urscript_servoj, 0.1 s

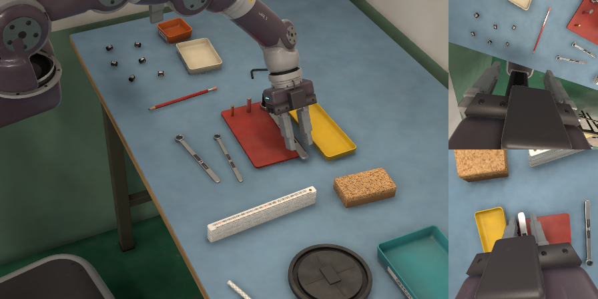R joints 3 80 18 39 -39 52 125, 568 -324 42, -5 -49 -87, -98 17 -4, 30. L joints -24 30 11 107 0 32 24, 413 35 237, 0 0 -100, 0 -100 0, 94. Torso joints 817. Camera -220 -1220 1069, 42 62 -66, 83 -55 1
servoj([0.0503, 1.3882, 0.3192, 0.6883, -0.6752, 0.8995, 2.1749]) # right
rq_move(175) # right
servoj([-0.4125, 0.5309, 0.1868, 1.8737, -0.0019, 0.5508, 0.4140]) # left
rq_move(0) # left
set_torso([0.817])

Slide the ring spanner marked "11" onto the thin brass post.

servoj([0.0725, 1.2243, 0.4069, 0.8289, -0.5911, 0.7824, 2.1296]) # right
servoj([-0.4131, 0.5300, 0.1869, 1.8746, -0.0024, 0.5501, 0.4151]) # left
